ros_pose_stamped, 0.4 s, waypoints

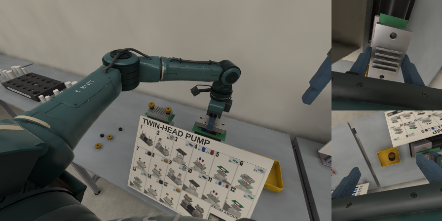R 394 -136 477, 0 0 -100, 0 100 0, 110. L 544 74 213, -1 1 -100, 100 6 -1, 56. Base. Head 29 40. Camera 104 41 612, 67 37 -64, 48 -88 0
right_pose: {position: {x: 0.3938, y: -0.1364, z: 0.4769}, orientation: {x: 0.000, y: -1.000, z: 0.001, w: 0.000}}
right_gripper: {position: 0.1100}
left_pose: {position: {x: 0.5439, y: 0.0738, z: 0.2126}, orientation: {x: -0.686, y: -0.727, z: 0.000, w: 0.005}}
left_gripper: {position: 0.0557}
base: {forward: 0.0000, left: 0.0000, turn_left: 0.000}
head: {pan: 0.498, tilt: 0.700}

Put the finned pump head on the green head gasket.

right_pose: {position: {x: 0.3936, y: -0.1364, z: 0.4769}, orientation: {x: 0.000, y: -1.000, z: 0.001, w: 0.000}}
left_pose: {position: {x: 0.5436, y: 0.0736, z: 0.1814}, orientation: {x: -0.686, y: -0.727, z: 0.000, w: 0.004}}
left_gripper: {position: 0.0459}
base: {forward: 0.0000, left: -0.0001, turn_left: 0.000}
